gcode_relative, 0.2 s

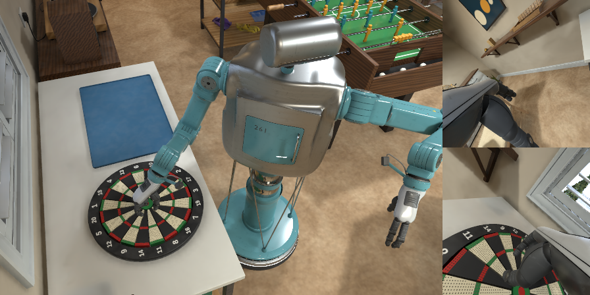R 438 -353 87, 7 7 -100, 73 -68 0, 21, tips 15 21 124, 15 72 125, 7 43 69. L 353 399 271, 0 0 -100, -100 0 0, 96, tips 15 12 123, 21 -106 124, 4 -106 125. Base. Camera 984 62 1149, -64 -18 -74, -31 95 3

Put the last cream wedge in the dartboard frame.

T1 G91 G1 X-34.2 Y-28.7 Z13.3 A-0.7 B0.1 C8.5 S21.7
T1 M100 (middle) -1.0 1.1 2.4
